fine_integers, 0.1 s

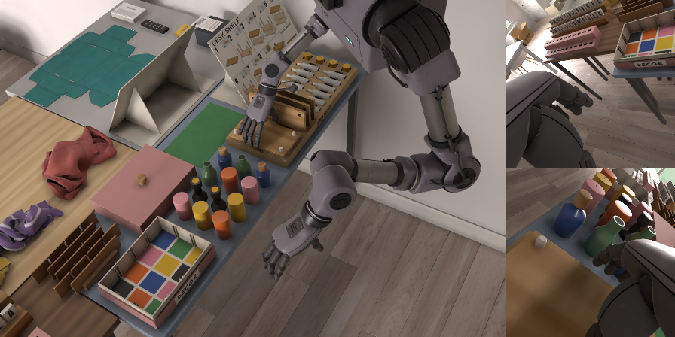R 169 -348 59, 0 0 -100, 81 59 0, 96, tips 15 -25 117, 27 118 117, 5 119 118, -17 118 114, -42 113 95. L 333 301 322, -6 7 -100, -99 13 7, 96, tips 15 12 123, 26 -105 124, 5 -106 125, -16 -106 122, -40 -102 103. Base. Camera 564 931 1377, -17 -65 -75, -93 35 -9
16925,-34796,5931,-14164,-28010,52,9600,1508,-2506,11713,2731,11778,11697,500,11913,11781,-1737,11839,11411,-4223,11317,9478,33340,30066,32182,-20681,23583,1472,9600,1501,1200,12308,2592,-10543,12443,500,-10620,12530,-1612,-10634,12168,-3972,-10202,10318,0,0,0

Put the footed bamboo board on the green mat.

16925,-34796,5431,-14170,-28000,48,9600,1516,-2527,11702,2697,11765,11665,500,11920,11769,-1700,11841,11414,-4192,11321,9480,33336,30061,32178,-20683,23585,1469,9600,1500,1194,12310,2592,-10540,12445,500,-10616,12531,-1611,-10633,12168,-3972,-10201,10319,-5,-12,5
